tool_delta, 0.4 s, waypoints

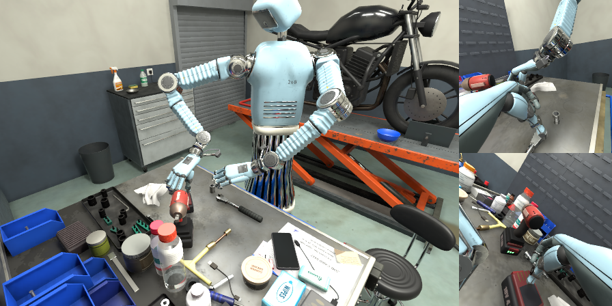R -195 603 804, -3 100 -7, -50 -7 -86, 34, tips 16 64 127, 25 115 127, 6 115 127, -11 116 123, -28 119 106. L -14 586 871, -11 86 50, 99 5 14, 46, tips 16 -58 128, 25 -120 127, 6 -120 127, -11 -121 123, -28 -124 106. Camera 702, 0 46 89, 100 1 0

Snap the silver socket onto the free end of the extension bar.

R508629518508496488501t500498500i500501500m500500500r500500500l500500500 L527451541488463523499t500500500i500500500m500500500r500499500l500500500
